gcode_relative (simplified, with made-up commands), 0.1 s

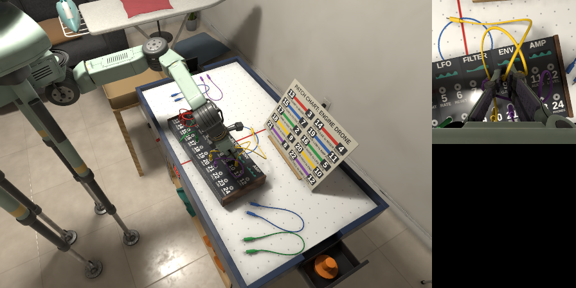R 506 -572 843, 34 -19 -92, -50 -87 0, 11. Base. Camera 2 -922 1660, 48 41 -78, 65 -76 0

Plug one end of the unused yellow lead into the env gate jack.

G91 G1 X0.0 Y-0.1 Z-2.9 A0.0 B0.0 C0.0 S1.0
